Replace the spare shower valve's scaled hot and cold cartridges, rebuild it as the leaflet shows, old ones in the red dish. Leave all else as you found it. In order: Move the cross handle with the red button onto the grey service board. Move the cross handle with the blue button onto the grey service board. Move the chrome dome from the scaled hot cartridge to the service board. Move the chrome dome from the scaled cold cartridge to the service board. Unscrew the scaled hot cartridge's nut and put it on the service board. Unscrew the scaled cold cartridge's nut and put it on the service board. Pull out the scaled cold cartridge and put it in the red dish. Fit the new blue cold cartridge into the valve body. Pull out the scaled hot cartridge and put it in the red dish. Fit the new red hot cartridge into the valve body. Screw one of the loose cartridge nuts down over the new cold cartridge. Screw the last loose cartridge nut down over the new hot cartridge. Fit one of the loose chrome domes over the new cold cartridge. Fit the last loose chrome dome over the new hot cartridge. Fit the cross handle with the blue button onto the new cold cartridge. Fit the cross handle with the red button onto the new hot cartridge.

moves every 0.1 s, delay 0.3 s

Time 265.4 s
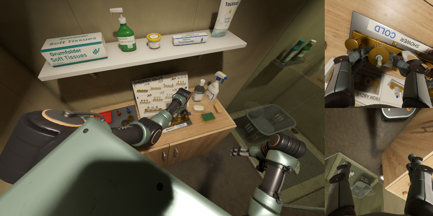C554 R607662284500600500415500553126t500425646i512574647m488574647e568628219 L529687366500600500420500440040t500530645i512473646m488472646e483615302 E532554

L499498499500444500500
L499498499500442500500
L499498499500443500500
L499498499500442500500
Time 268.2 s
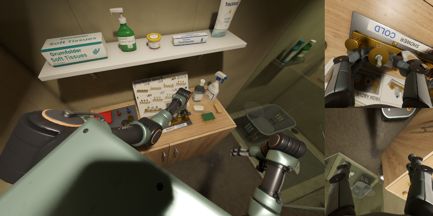C554 R607662284500600500415500553126t500425646i512574647m488574647e568628219 L529687366500600500421500439039t500529645i512473646m488472646e483615302 E532554

L499498499500442500500
L499499499500443500500
L499499499500442500500
L499498499500443500500
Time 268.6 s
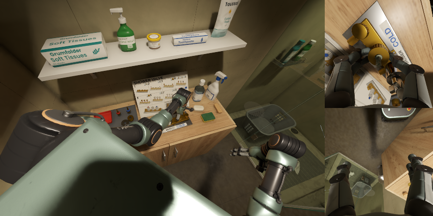C554 R607662284500600500415500553126t500425646i512574647m488574647e568628219 L529687366500600500474500403039t500529645i512473646m488472646e483615302 E532554

L499498499500443500500t500485496i500511497m500512497
L499499499500443500500t500496499i500503499m500504499
L499499499500447500500t500501500i500499500m500499500
L499499499500466500500t500502500i500498500m500498500
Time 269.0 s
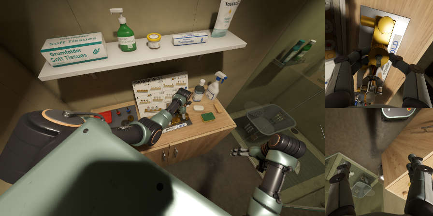C554 R607662284500600500415500553126t500425646i512574647m488574647e568628219 L530687366500600500555500416039t500529645i512473646m488473646e483615302 E532554

hold
hold
hold
L499498499500524500500
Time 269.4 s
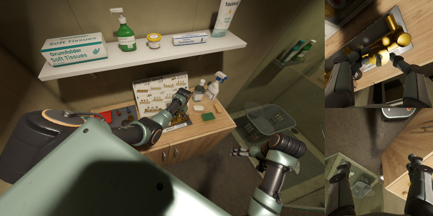C554 R607662284500600500415500553126t500425646i512574647m488574647e568628219 L530687366500600500596500472043t500531645i512472646m488471646e483615302 E532554

L499498499500547499500
L499499499500557499500
L499499499500556500500
L499499499501557500500
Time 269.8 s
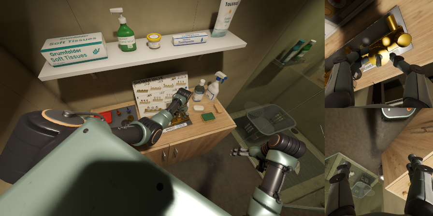C554 R607662284500600500415500553126t500425646i512574647m488574647e568628219 L530687366500600500588500452044t500532645i512471646m488470646e483615302 E532554

L499499499500558500500
L499499499500556500500
L499499500500558500500
L499499499500557500500
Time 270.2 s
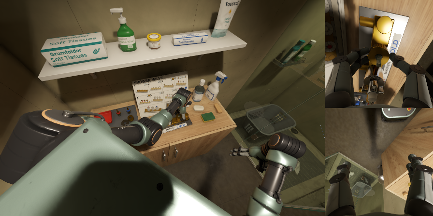C554 R607662284500600500415500553126t500425646i512574647m488574647e568628219 L530687366500600500532500405044t500532645i512471646m488470646e483615302 E532554

L499499499500558500500
L499499499500544500500i500504500m500504500
L499499499500521500500i500499500
Li500499500m500499500
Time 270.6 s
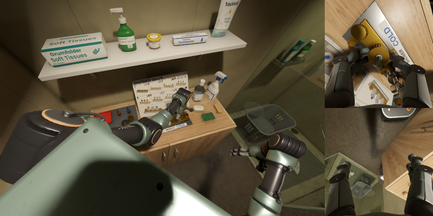C554 R607662284500600500415500553126t500425646i512574647m488574647e568628219 L530687366500600500441500419044t500532645i512471646m488470646e483615302 E532554

Lt500492499i500505499m500504499
Lt500484496i500512497m500511497
Lt500478494i500517496m500517496
L500498499500488500500
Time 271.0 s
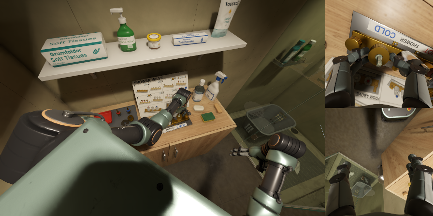C554 R607662284500600500415500553126t500425646i512574647m488574647e568628219 L529687366500600500420500440044t500532645i512471646m488471646e483615302 E532554

L499498500500465500500t500479493i500517496m500518496
L499498500500449499500
L499498499500443500500
L499499499500442500500m500517495
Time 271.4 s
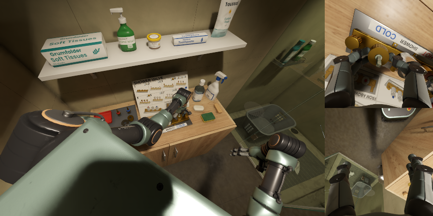C554 R607662284500600500415500553126t500425646i512574647m488574647e568628219 L530687366500600500436499423039t500529645i512473646m488472646e483615302 E532554

L499499499500443500500
L499498499500442500500
L499499499500443500500
L499499499500442500500t500485496i500512497m500512497
